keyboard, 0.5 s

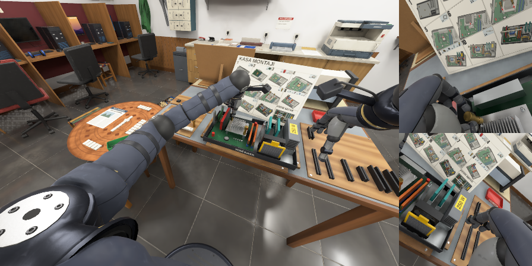R 332 267 255, 0 100 0, 44 0 90, 96, tips 15 -12 123, 21 106 124, 4 106 125, -13 107 122, -28 104 102. L 167 373 553, 0 100 1, -17 1 -98, 8, tips 16 -30 125, 15 -62 126, 7 -44 70, -10 -41 62, -22 -40 56. Base. Camera 1263, 0 68 73, 100 0 0

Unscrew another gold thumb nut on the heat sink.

L> x7 thumb -11 -10 -1 index 12 9 -2
